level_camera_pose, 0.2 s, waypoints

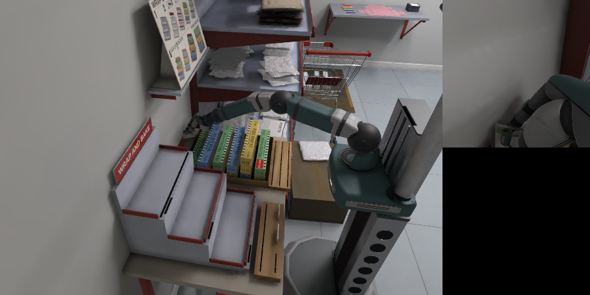R -190 942 1331, -66 73 -19, -23 4 97, 0, tips 15 39 124, 17 53 126, 7 45 63. Base. Camera 1845, 0 62 78, 100 1 0
R453735583434573481477504597000t500500500i500500500m500500500 B500500500

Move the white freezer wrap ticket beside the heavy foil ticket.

R452735582435573481476504597000t503510496i501489496
